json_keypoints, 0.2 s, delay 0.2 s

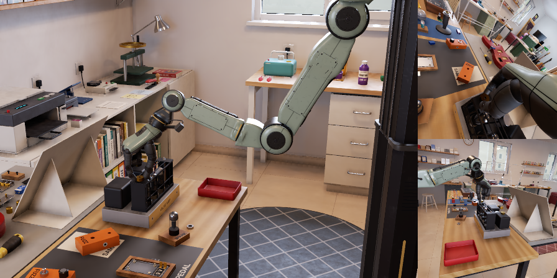R 692 2 173, 1 0 -100, 92 39 0, 9, tips 20 36 148, 23 75 150, 8 55 76, -14 52 68. Base. Camera 383 1571 839, 5 -94 -32, -100 -6 0
{"arm": {"points": [691.9, 2.0, 293.3, 679.0, -3.9, 173.2, 706.0, 7.5, 173.4], "thumb": [20.0, 36.4, 148.3], "index": [23.0, 75.1, 150.4], "middle": [8.2, 54.6, 75.8], "ring": [-13.7, 52.0, 67.8]}, "base": [0.0, 0.0, 0.000]}

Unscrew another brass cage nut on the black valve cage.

{"arm": {"points": [691.4, 2.6, 293.2, 676.6, -3.9, 173.2, 706.5, 8.7, 173.2], "thumb": [20.4, 33.8, 148.4], "index": [22.6, 77.6, 149.8], "middle": [8.3, 53.8, 76.3], "ring": [-13.7, 52.1, 67.8]}, "base": [-0.1, 0.0, 0.000]}
